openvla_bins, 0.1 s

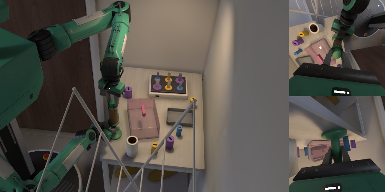R -150 154 1632, 54 -15 83, -78 -47 42, 29. L -144 25 1494, -3 70 71, -88 -36 31, 31. Base. Camera 1334, 3 -70 -72

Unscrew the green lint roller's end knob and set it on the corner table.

128 128 128 128 128 128 2 129 124 124 128 128 129 2 128 128 128
